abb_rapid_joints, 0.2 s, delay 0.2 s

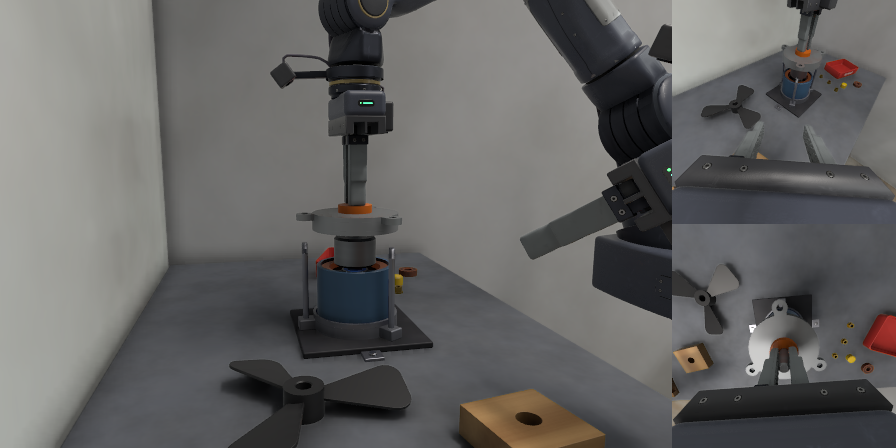R joints 4 30 1 87 -23 63 21, 510 -281 177, 1 0 -100, -24 -97 0, 13. L joints 21 43 41 123 -42 -7 -23, 443 -36 157, 35 -77 -53, -91 -41 0, 56. Torso joints 487. Base. Camera 790 266 235, -42 -90 -15, -91 42 -1
T_ROB_R: MoveAbsJ [4.2,29.9,0.8,86.8,-22.7,63.5,20.7], vmax, fine, tool0;
T_ROB_R: g_MoveTo 13.5;
T_ROB_L: MoveAbsJ [21.5,43.2,40.7,123.3,-42.0,-7.0,-23.0], vmax, fine, tool0;
T_ROB_L: g_MoveTo 55.8;
Set_torso [486.7];
Set_base [0.0,0.0,0.0];

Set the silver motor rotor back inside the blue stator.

T_ROB_R: MoveAbsJ [4.6,30.8,0.6,87.9,-23.0,61.5,21.0], vmax, fine, tool0;
T_ROB_R: g_MoveTo 0.2;
T_ROB_L: MoveAbsJ [21.5,43.2,40.6,123.3,-42.0,-7.1,-23.0], vmax, fine, tool0;
Set_base [-0.2,0.0,0.0];
